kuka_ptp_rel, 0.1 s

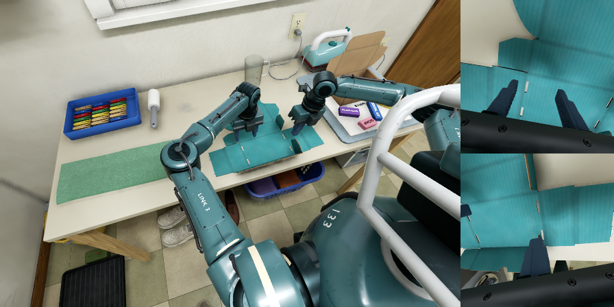R joints 89 38 -87 98 96 -82 55, 473 -114 83, -1 20 -98, 8 -98 -20, 0. L joints 91 16 -94 73 92 -86 56, 537 59 55, 0 0 -100, -1 -100 0, 62. Torso joints 361. Base. Camera 74 258 705, 52 -15 -84, -31 -95 -2

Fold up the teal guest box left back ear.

R: PTP_REL {A1 0.54, A2 -1.38, A3 -0.94, A4 0.05, A5 -1.27, A6 -0.46, A7 -5.97}
L: PTP_REL {A1 0.43, A2 1.93, A3 -0.99, A4 -1.02, A5 0.79, A6 0.58, A7 -3.08}
L: GRIP(21.7)
SET_torso({t1 3.1})
